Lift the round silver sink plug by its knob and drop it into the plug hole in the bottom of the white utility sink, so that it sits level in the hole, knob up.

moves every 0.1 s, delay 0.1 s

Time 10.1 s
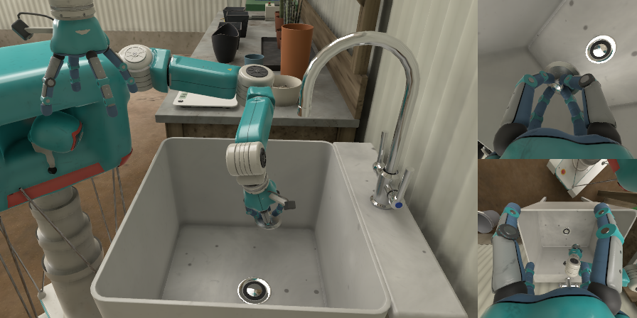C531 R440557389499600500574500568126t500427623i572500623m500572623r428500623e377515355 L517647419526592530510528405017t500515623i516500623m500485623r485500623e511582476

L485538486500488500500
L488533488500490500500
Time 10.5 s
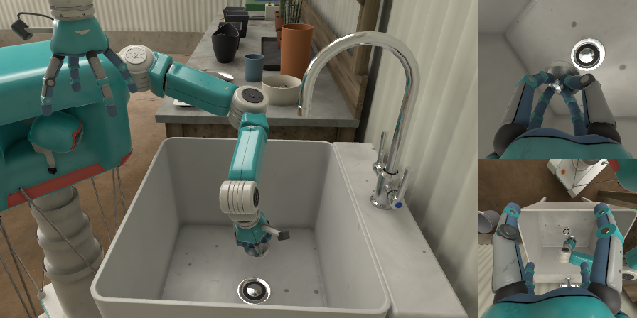C531 R440557389499600500574500568126t500427623i572500623m500572623r428500623e377515355 L512664413521592534527528408017t500515623i516500623m500485623r485500623e507594465

L494519495499495500500
L496514497
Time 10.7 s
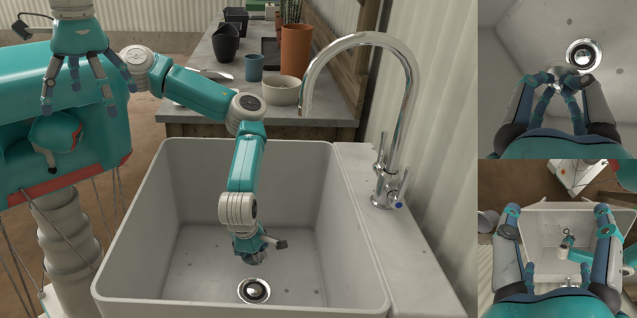C531 R440557389499600500574500568126t500427623i572500623m500572623r428500623e377515355 L510669412519592534531527409017t500515623i516500623m500485623r485500623e505597463

L498509498500498499500
hold
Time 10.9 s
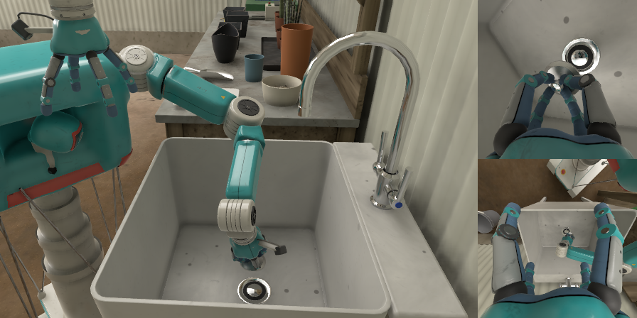C531 R440557389499600500574500568126t500427623i572500623m500572623r428500623e377515355 L509672411519592534533527410017t500515623i516500623m500485623r485500623e504599461

L499499500500500500500
hold
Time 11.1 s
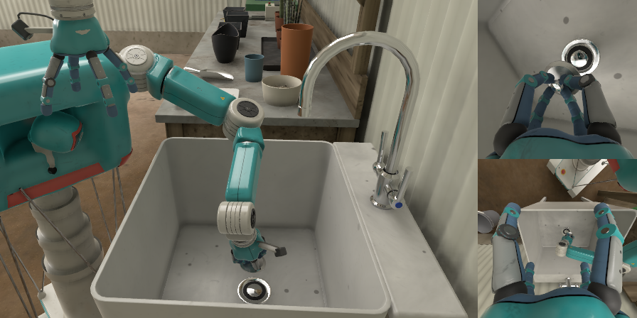C531 R440557389499600500574500568126t500427623i572500623m500572623r428500623e377515355 L509673411519592535534527410017t500515623i516500623m500485623r485500623e503600461

hold
L501507497
L502516494
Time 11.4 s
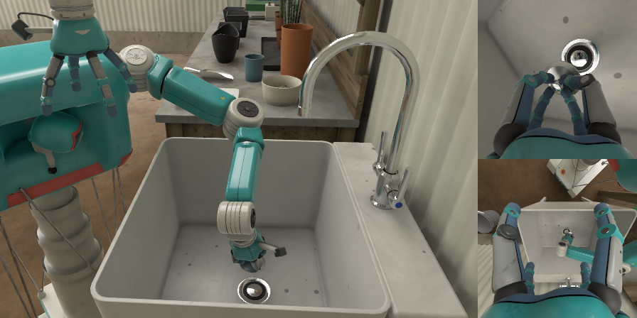C531 R440557389499600500574500568126t500427623i572500623m500572623r428500623e377515355 L509673411519592535534527410017t500515623i516500623m500485623r485500623e503600461

L502524493
L502529493
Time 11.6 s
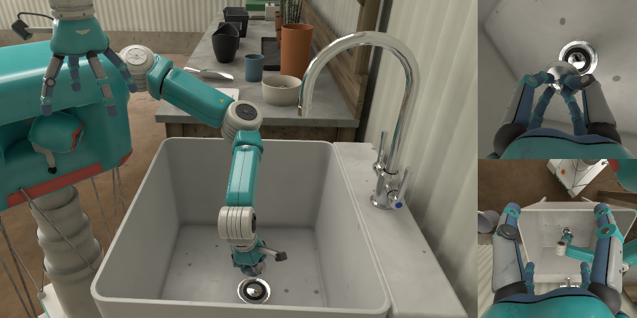C531 R440557389499600500574500568126t500427623i572500623m500572623r428500623e377515355 L510677410518592535533527410017t500515623i516500623m500485623r485500623e502602459

L501529495
L500525497t500497499i493501497m500507497r506501498
